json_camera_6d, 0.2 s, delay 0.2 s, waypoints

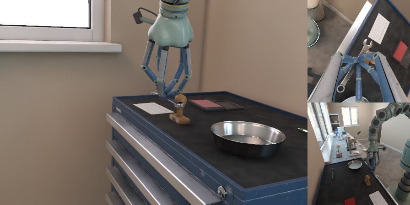R 27 -29 800, -7 79 60, 100 4 6, 4, tips 0 -5 191, 8 -3 193, 3 4 192, -9 12 193, -14 -5 193. Camera 250, 4 -97 -23
{"arm": {"position": [0.027, -0.029, 0.800], "rotation": [-0.022, -0.607, 0.794, 0.997, 0.041, 0.059], "gripper": 0.004, "thumb": [0.000, -0.005, 0.191], "index": [0.008, -0.003, 0.193], "middle": [0.003, 0.004, 0.192], "ring": [-0.009, 0.012, 0.193], "little": [-0.014, -0.005, 0.193]}}

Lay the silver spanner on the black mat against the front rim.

{"arm": {"position": [0.023, 0.002, 0.808], "rotation": [-0.088, -0.603, 0.793, 0.992, 0.020, 0.126], "gripper": 0.000, "thumb": [0.000, 0.001, 0.188], "index": [0.002, -0.001, 0.190], "middle": [-0.002, -0.004, 0.189], "ring": [-0.002, 0.003, 0.189], "little": [-0.004, -0.002, 0.189]}}
